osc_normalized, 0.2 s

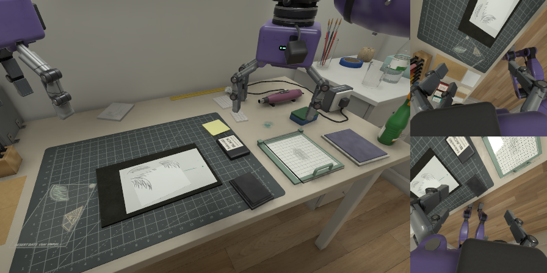R 625 54 242, 0 0 -100, 0 -100 0, 128. L 397 421 287, 0 0 -100, 0 -100 0, 128. Camera 219 34 470, 73 31 -61, 39 -92 0

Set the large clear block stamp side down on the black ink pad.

[0.000, 0.000, 0.000, 0.000, 0.000, 0.000, -1.00, 0.000, 0.000, 0.000, 0.000, 0.000, 0.000, -1.00]
